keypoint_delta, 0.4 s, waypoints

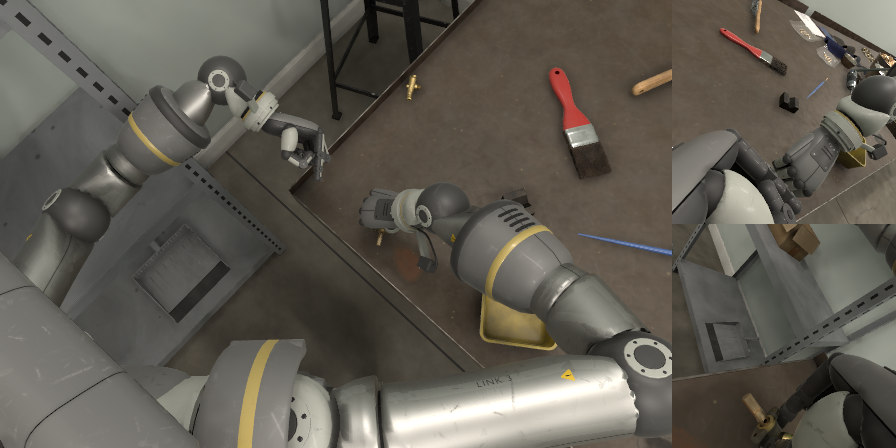R -70 840 265, -1 99 16, -98 -4 22, 3, tips 14 27 104, 13 47 105, 5 38 52, -8 36 47, -18 35 43. L -160 711 311, 23 33 -92, -83 -43 -36, 0, tips 18 -37 68, 14 -40 105, 5 -37 63, -8 -34 56, -19 -33 50. Camera 875, -17 94 30, 98 18 0

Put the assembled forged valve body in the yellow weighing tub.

R514493530479502451488502451t501515495i503485494m500500500r500500500l500500500 L507481492493540516496532515t501500501i500500500m500500500r500500500l500500500
